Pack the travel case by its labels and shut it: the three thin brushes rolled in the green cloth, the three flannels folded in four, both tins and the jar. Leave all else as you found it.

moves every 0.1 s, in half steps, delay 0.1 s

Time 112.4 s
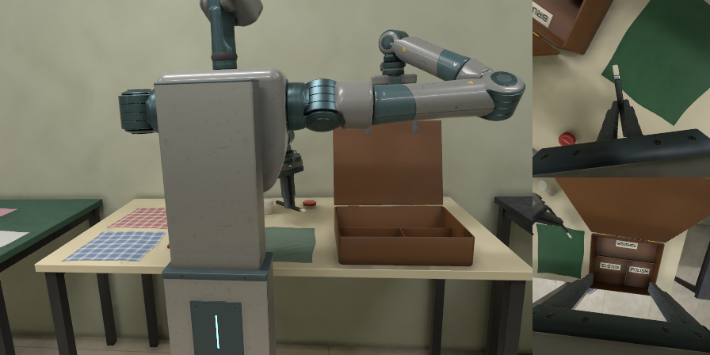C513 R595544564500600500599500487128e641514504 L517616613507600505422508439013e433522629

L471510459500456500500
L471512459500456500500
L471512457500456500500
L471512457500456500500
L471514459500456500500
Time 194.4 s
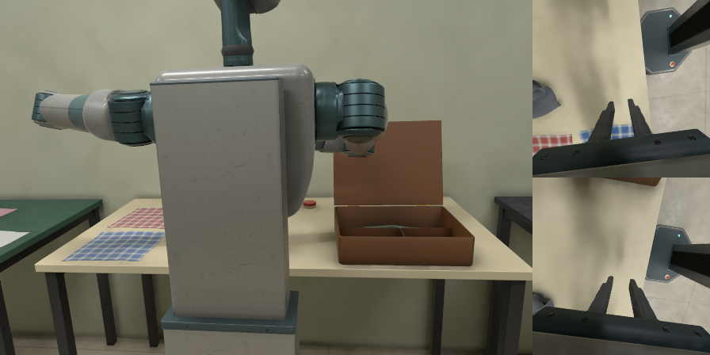C513 R484604553498600500488500401037e569547560 L427604560502600499488500401032e346514544

hold
hold
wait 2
B500502500
B501509500
B503518500
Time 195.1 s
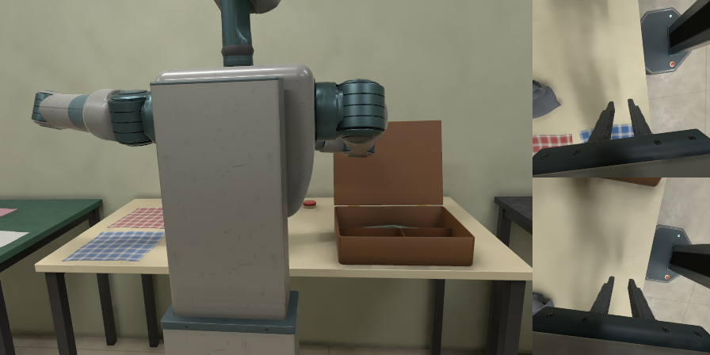C513 R484604553498600500488500401032e569547560 L427604560502600500488500401032e346514544

B505527500
B506536500
B507544499
B508551499
B508556500
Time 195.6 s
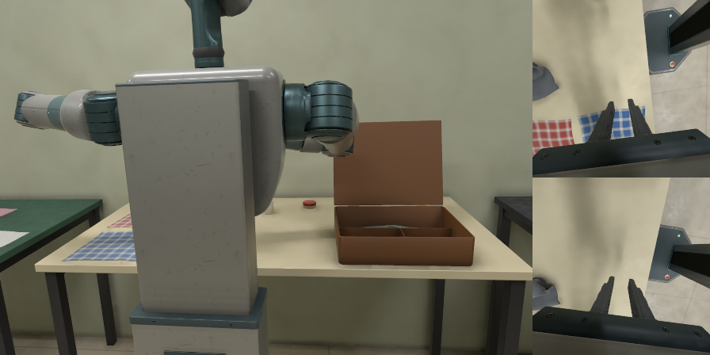C513 R466604559498600500488500401032e553547564 L409604566502600499488500401032e330514549

B509560500
B510562499
B510564499
B510564500
B510563500
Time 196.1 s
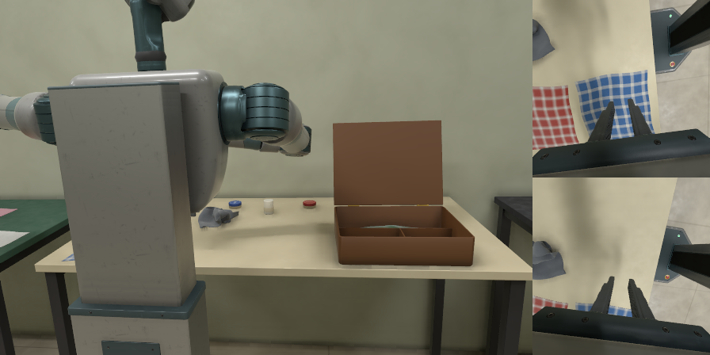C513 R433604568498600500487500401032e521547574 L376604576502600499488500401032e298514559

B509560499
B508556499
B508550500
B507543500
B506535500
